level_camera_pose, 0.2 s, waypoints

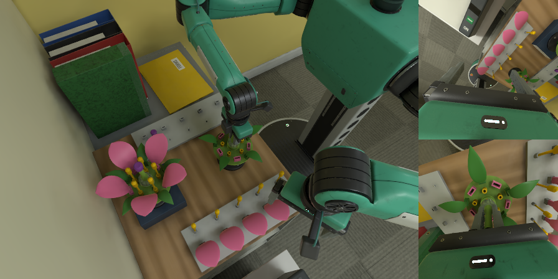R 77 769 443, 0 100 0, 44 0 -90, 19. L 180 558 138, 0 100 1, -82 0 58, 110. Base. Camera 1716, -1 87 50, 100 1 0
R519692361500600500544500410019 L545640284500600501418500558110 B500500500

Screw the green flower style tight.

R519692361500600500495500400000 L545640284500600500418500558110
